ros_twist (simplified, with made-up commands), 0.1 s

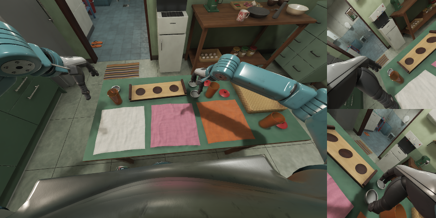R 526 -225 899, -1 0 -100, 100 10 -1, 72, tips 15 4 125, 21 91 126, 4 92 125. L 451 235 1040, 0 0 -100, -100 0 0, 96, tips 15 12 123, 21 -106 124, 4 -106 125. Base. Camera 135 -7 1347, 51 -5 -86, -10 -100 0

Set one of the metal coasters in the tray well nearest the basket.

right_twist: {linear: {x: 0.059, y: -0.062, z: -0.130}, angular: {x: -0.02, y: -0.02, z: 0.10}}
right_gripper: {position: 0.075}
right_thumb: {thumb_x: 0.000, thumb_y: 0.000, thumb_z: 0.000}
right_index: {index_x: 0.000, index_y: 0.000, index_z: 0.000}
right_middle: {middle_x: 0.000, middle_y: 0.000, middle_z: 0.000}
left_twist: {linear: {x: 0.000, y: 0.000, z: 0.000}, angular: {x: 0.00, y: 0.00, z: 0.00}}
left_gripper: {position: 0.096}
left_thumb: {thumb_x: 0.000, thumb_y: 0.000, thumb_z: 0.000}
left_index: {index_x: 0.000, index_y: 0.000, index_z: 0.000}
left_middle: {middle_x: 0.000, middle_y: 0.000, middle_z: 0.000}
cmd_vel: {linear: {x: 0.000, y: 0.000}, angular: {z: 0.00}}
